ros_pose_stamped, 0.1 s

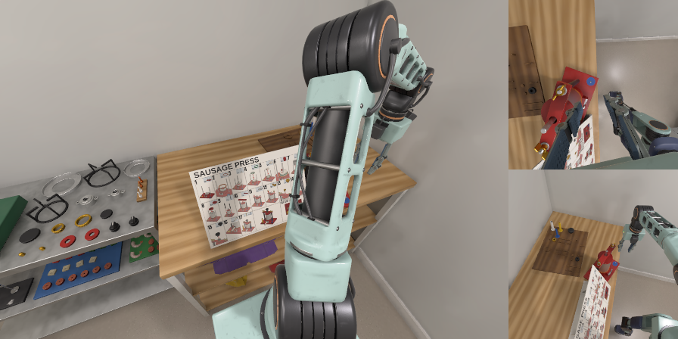R 318 -428 257, 0 -1 -100, -98 -21 0, 50. Base. Camera -4 106 709, 67 -25 -70, -36 -93 0
pose: {position: {x: 0.3179, y: -0.4282, z: 0.2571}, orientation: {x: 0.779, y: -0.627, z: 0.005, w: 0.003}}
gripper: {position: 0.0499}
base: {forward: 0.0000, left: 0.0000, turn_left: 0.000}

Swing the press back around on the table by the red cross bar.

pose: {position: {x: 0.3406, y: -0.4271, z: 0.2735}, orientation: {x: 0.727, y: -0.687, z: 0.005, w: 0.006}}
base: {forward: 0.0000, left: -0.0001, turn_left: 0.000}
